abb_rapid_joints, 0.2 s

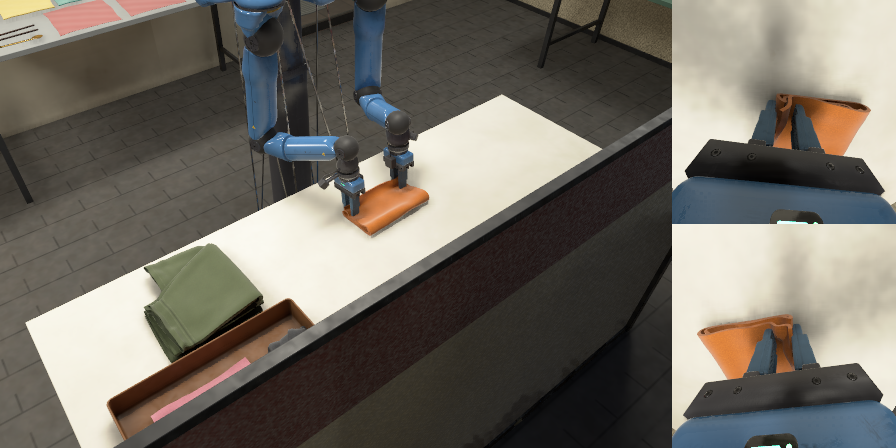R joints -15 -12 123 -2 -104 -71, 367 -146 20, 13 -1 -99, -99 8 -13, 25. L joints -29 -5 116 -3 -105 -66, 382 63 20, 13 -1 -99, 99 -7 13, 25. Torso joints 662. Base. Camera 1312 -1109 1246, -52 50 -69, 69 72 0
T_ROB_R: MoveAbsJ [-15.4,-12.2,123.0,-2.5,-104.0,-70.8], vmax, fine, tool0;
T_ROB_R: g_MoveTo 24.8;
T_ROB_L: MoveAbsJ [-28.8,-5.2,116.4,-3.1,-104.6,-66.4], vmax, fine, tool0;
T_ROB_L: g_MoveTo 24.6;
Set_torso [662.0];
Set_base [0.0,0.0,0.0];

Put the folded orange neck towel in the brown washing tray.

T_ROB_R: MoveAbsJ [-15.1,-11.5,122.2,-2.7,-104.4,-71.1], vmax, fine, tool0;
T_ROB_R: g_MoveTo 19.9;
T_ROB_L: MoveAbsJ [-28.4,-4.3,115.3,-3.1,-105.0,-66.8], vmax, fine, tool0;
T_ROB_L: g_MoveTo 19.7;
Set_base [0.0,-0.1,0.0];
